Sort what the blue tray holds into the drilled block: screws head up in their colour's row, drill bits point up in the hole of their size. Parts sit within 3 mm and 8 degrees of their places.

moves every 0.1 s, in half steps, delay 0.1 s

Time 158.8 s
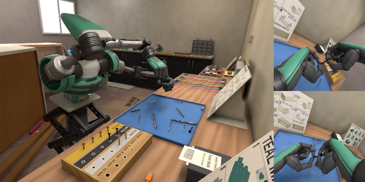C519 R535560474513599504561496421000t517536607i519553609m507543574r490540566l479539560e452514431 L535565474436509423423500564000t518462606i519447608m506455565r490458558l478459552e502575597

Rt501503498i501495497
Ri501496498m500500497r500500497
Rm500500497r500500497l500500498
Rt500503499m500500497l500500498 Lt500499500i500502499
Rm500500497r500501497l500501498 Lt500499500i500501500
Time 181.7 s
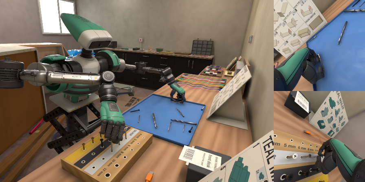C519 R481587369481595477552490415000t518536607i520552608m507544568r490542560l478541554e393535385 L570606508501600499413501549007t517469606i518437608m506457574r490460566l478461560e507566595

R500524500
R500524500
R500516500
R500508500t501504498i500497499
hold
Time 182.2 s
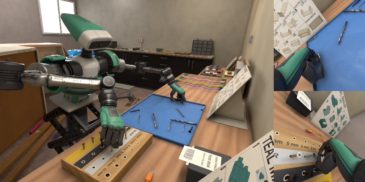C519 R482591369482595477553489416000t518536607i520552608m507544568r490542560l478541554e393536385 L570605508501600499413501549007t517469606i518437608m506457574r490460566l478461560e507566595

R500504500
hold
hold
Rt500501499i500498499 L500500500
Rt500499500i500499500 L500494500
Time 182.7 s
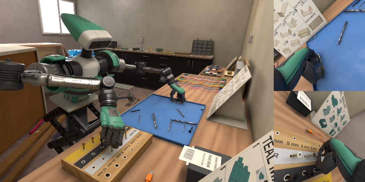C519 R482591369482595477553489416000t518536606i519552609m507544568r490542560l478541554e393536385 L570605508501600499413501549007t517469606i518437608m506457574r490460566l478461560e507566595

R500502500i500501500 L500484500
R500498500t500498500i500502500 L500476500i500499500
R500490500t500497500i500503500 L500470500499498503500i500501499e504486498
R500482500t500497500i500504500 L498472501498494505500i500502498
R500478500t500492501i499511500m500500503r500500502l500500502 L496478502495486513500
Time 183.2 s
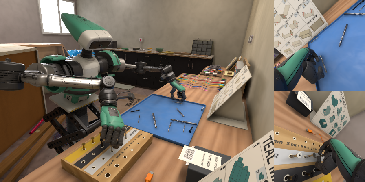C519 R482591369481595477552490415001t518533606i519555608m507544568r490542560l478541554e393536385 L570601508499600499413500549008t517469606i517436609m506457575r490460566l478461560e508565595

R502476504t499491500i498513499m500500505r500498503 L495486503495478521500i500501499
R505470511502496499500t499494500m499500505r500499504 L496490504493466526500
R510466524501494497500t500499500r500499503l500500502 L493494504495458530500
R515462539503490496500t500501500 L491494504498450528500
R521458552504486496500m500500501r500500502 L488494504504446525500
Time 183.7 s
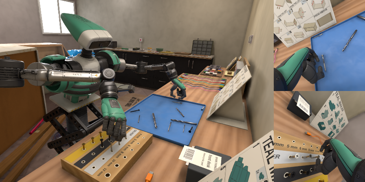C519 R483584372483596477555489417015t517526607i517568608m506544573r490540564l478540557e393535386 L568598509480598492405483525008t517469606i518437608m506457574r490460566l478461560e510564592

R528452560504482496500e513474507 L487494506509442518500
R531450567504480496500i500499500l501499501e518470509 L485494505512440512500
R533446571504480496500e522472509 L484494504514436502500
R531448572507480496500e523472511 L483494502516434496500
R530446570507482496500l500499501 L483494502517432489500
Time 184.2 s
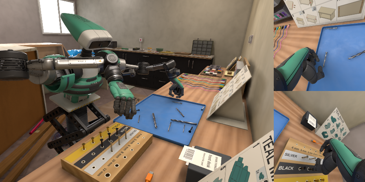C519 R491572388490597478567490426014t517526606i517567608m506544574r490540566l478540559e397529387 L564597510476596487408473473008t517469606i518437608m506457574r490460566l478461560e514565584

R530448570506482495500 L483494502519434484500e518492460
R532446569506480495500 L482494500518436478500e517472467
R532446569506480495500 L484494499515442477500e517440471
R530446570506480495500l501500500 L487496500512452479500e513430478
R530448570506480495500 L492496502509464482500e510434479
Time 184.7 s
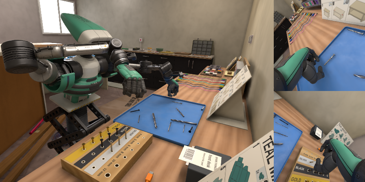C519 R499559405497598482578491438014t517526606i517567608m506544574r490540566l478539560e403522391 L561595510497600492433492426008t517469606i518437608m506457574r490460566l478461560e518560576

R529450568506480495500 L494498501505478488500e505460484
R529452564506482495500 L498498501504488494500
R524460553504486496500 L500500500501496497500
R517470539503490496500 L498502501
R511482521501494497500
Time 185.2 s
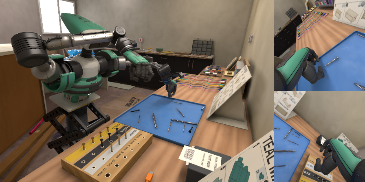C519 R506548421503599487586490449014t517526606i517567608m506544574r490540566l479539559e410516395 L561595511506600496444500417008t517469606i518437608m506457574r490460566l478461560e519551573

R505490511502496499500
hold
R501498502
hold
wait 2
L504502498e501490497
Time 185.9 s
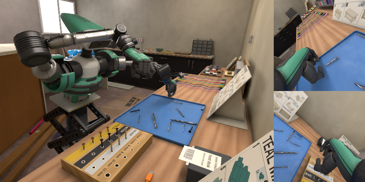C519 R507546423504599487587490451014t517526606i517567608m506544574r490540566l479539559e412515396 L561595511506600496444500417008t517469606i518437608m506457574r490460566l478461560e519551573

L509506496500498500500e503486492
L513514491500496500500e504486485
L517522489500496500500e504486480
L519526488500496500500e504488480
R498500501 L516532492500496500500e505500482
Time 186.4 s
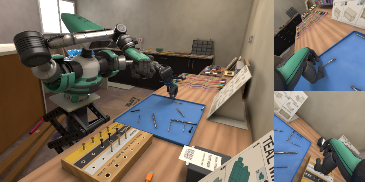C519 R507546423504599487587490451014t517526606i517567608m506544574r490540566l479539559e411515396 L564599509506600496446500416008t517469606i518437608m506457574r490460566l478461560e520548570

L513532494500496500500e504508485
L506530495e502508490
L502522499
L498518501
hold
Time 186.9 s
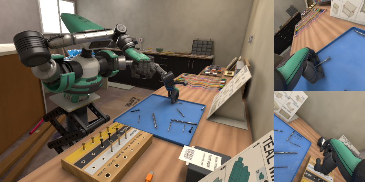C519 R507546423504599487587490451014t517526606i517567608m506544574r490540566l479539559e411515396 L566606508506600496448500415007t517469606i518437608m506457574r490460566l478461560e521549567

L500504500
L500504500500500500500t500500501
Li500500501
hold
Lt500495501i500504501
Lt500495500
Li500505500
Li500505500
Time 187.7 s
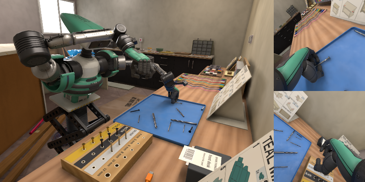C519 R507546423504599487587490451014t517526606i517567608m506544574r490540566l479539559e411515396 L566606507506600496448500415002t517465606i518440608m506457574r490460566l478461560e521549567

hold
Lt500499500i500504500
Lt500498501i500504501
Li500504501
Lt500502500i500499500
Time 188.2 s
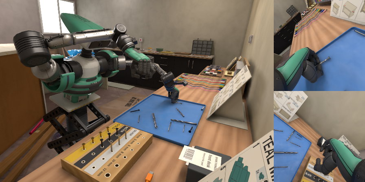C519 R507546423504599487587490451014t517526606i517567608m506544574r490540566l479539559e411515396 L566606508506600496448500415000t517463606i519445608m506457574r490460566l478461560e521549567

Lt501499498i501501498m500500498r500500499l501500499
Lt501498498i501502498m500500497r500500497l501500497
hold
Li500502500m500500497r500500497
Lm500500497r500500497l500500498
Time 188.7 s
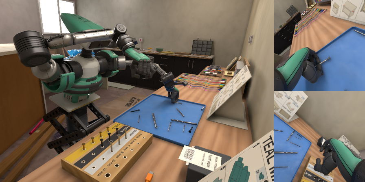C519 R507546423504599487587490451014t517526606i517567608m506544574r490540566l479539559e411515396 L566606508506600496448500415000t518463605i520446606m506457572r490460563l479461557e521549567

Li500502500m500500497l500500498
Lm500500497r500500497l500499498
Lm500500497l501499498
hold
R501500502t500503499i500498499m500500499r500500499l500500499 L498498501t500497499m500499498r500499498l500499498
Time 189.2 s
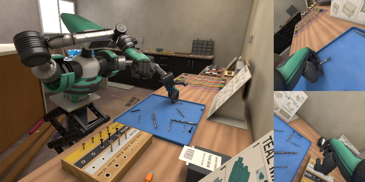C519 R507546423504599487587490451014t517526606i517567608m506544574r490540566l479539559e411515396 L566606508506600496448500415000t518463605i519446607m506457567r490460560l479460554e521549567

R502500504t500501500i500499500m500500501r500499500l500501500 L498492501
R504502512502504499500t500502499i500498499m500500499r500500499 L500482500i500503499m500499498
R506502517504506498500t500502499i500498499m500500497r500500497l500501498 L500474500r499499499
R509504527504508498500t500500501i500500501m500500501r500500501l500499500 L499470498499502503500
R512506532504508498500t500499501m500500502r500500501l500499501 L496470497496508506500r499498499
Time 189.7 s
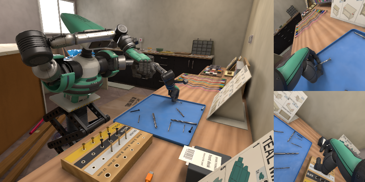C519 R508546426505599489585490449010t517529605i518565607m506544572r490540564l479540558e413514397 L566603508506600496448500415000t517462605i519446607m506455564r490459558l479459552e521548567

R514508538504508498500i500501501m500500502l500500501 L495470494489516514500
R514508538505510497500l500500501e525486519 L490472489482526522500
R513506540504510496500e524484522 L487472482475540530500
R513506540504510496500 L482472478469548536500
R513506540505510497500 L480472474461554539500
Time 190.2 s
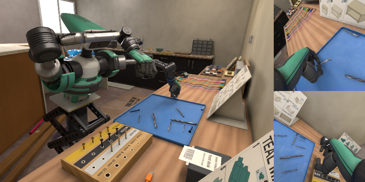C519 R511548435506599492581490442012t517528606i518566608m506544574r490540566l478539560e419511401 L563596504486598484432479430000t517462605i519446607m506455564r490457557l478459552e519546572

R514506538505510497500 L479470472456556537500
R514508538505510497500 L479470472451556536500
R514508538505510497500 L477470471447554533500e491510527
R514508538505510497500 L473470469444552528500
R514506538504510498500 L472468467439548521500
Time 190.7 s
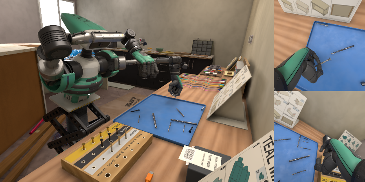C519 R515550445508600496575491435012t517528606i518566608m506544574r490540566l478539560e426510406 L556588496446577465423438483000t517462605i519446607m506455564r490457557l478459552e517549580

R512506538504510498500e526488530 L471470465433544518500
R513506540505510497500 L469468464429538515500
R513506540505510497500 L467468465426532508500
R514508538505510497500 L465466461421524503500
R514506538505510497500 L463464461420514497500
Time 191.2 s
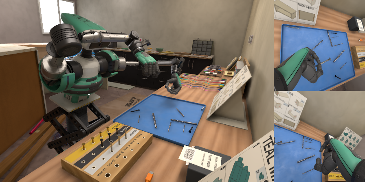C519 R519552455509600499569493428012t517528606i518566608m506544574r490540566l478539560e433508413 L547578487425545452435440546000t517462605i519446607m506455564r490457557l478459552e514555586

R514506538505510497500 L461462461420504493500
R512506537505510497500 L459462462424492486500e467528546
R511506535503508496500 L460466464431482483500
R510506529503508496500 L464470469445478483500
R507504523504506498500 L471478477460480486500e477532521
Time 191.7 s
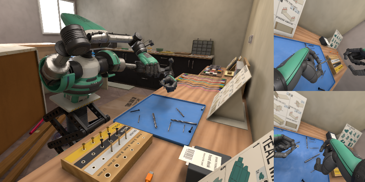C519 R522553464512599502563494422012t517528606i518566608m506544574r490540566l478539560e440508420 L538567477430516431429486569000t517462605i519446607m506455564r490457557l478459552e507564596

R504502513 L481488485478486491500e485528510
R502502508 L489496492489492496500t501498500i501504498e491520504
R501500502 L496496496
hold
hold
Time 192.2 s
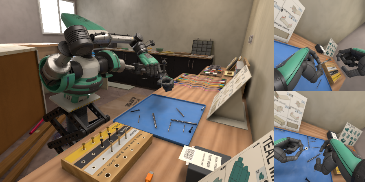C519 R523554467512599503561495421012t517528606i518566608m506544574r490540566l478539560e442508423 L535565474437509423423500563000t518463606i519447607m506455564r490457557l478459552e504569599

hold
hold
R506502504
R514504511498502501500e510496520
R527510518
R534512523496500500500
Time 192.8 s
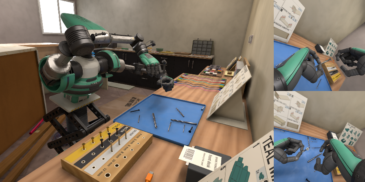C519 R524555467512599503561495421012t517528606i518566608m506544574r490540566l478539560e443508424 L535565474437509423423500564000t518463606i519447607m506455564r490457557l478459552e504569599

R539516525
R538514526
R531512522
R524510517
R513506509
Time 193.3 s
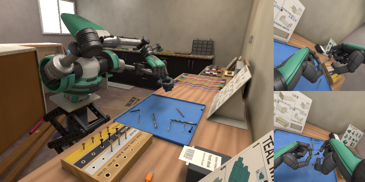C519 R533558473512599501561494421012t517528606i518566608m506544574r490540566l478539560e450511433 L535565474437509423423500564000t518463606i519447607m506455564r490457557l478459552e504569599

hold
hold
hold
R500500500
hold
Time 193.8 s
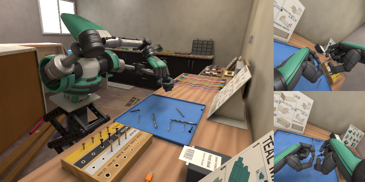C519 R535559474512599501561493421012t517528606i518566608m506544574r490540566l478539560e451511434 L535565474437509423423500564000t518463606i519447607m506455564r490457557l478459552e504569599

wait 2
R498500501t500505500i500495500
hold
R498500501i500495500
Ri501495500
Ri500495500
Rt500501500i500495500
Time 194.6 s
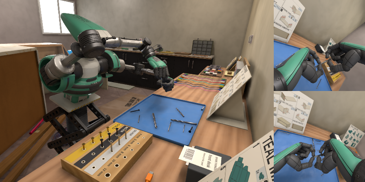C519 R535559474512599501561493421004t517533606i518561608m506543574r490540566l478539560e451512434 L535565474437509423423500564000t518463606i519447607m506455564r490457557l478459552e504569599

Rt500503500i500495500
Ri501495500
Rt501504500i501495499
Rt500503500
Rt500500499i500498499
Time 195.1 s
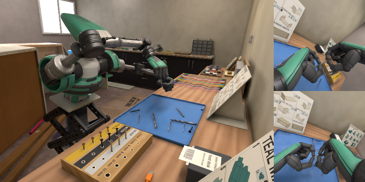C519 R535559474512599501561493421000t517536607i519554609m506543574r490540566l478539560e451512434 L535565474437509423423500564000t518463606i519447607m506455564r490457557l478459552e504569599

Rt500501498i500497498m500500498r500500498l501501498
Rm500500497r500500497
Rt501503498i501496498m500500497l501500497
Rm500500497r500500497l500500498
Rm500500497r500500497l500500498 Lt500498500i500502499
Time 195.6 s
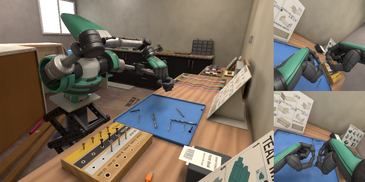C519 R535559474512599501561493421000t517536606i519553608m506544571r490540563l479540558e451512434 L535565474437509423423500564000t518463606i519447607m506455564r490457557l478459552e504569599

Rm500500497l500500498 Lt500500499i500500501
Rm500500497r500501498l500501498 Lt500501500i500499500
Lt500502500i500498500
Lt500503500i500497499
Lt500503500i500496500
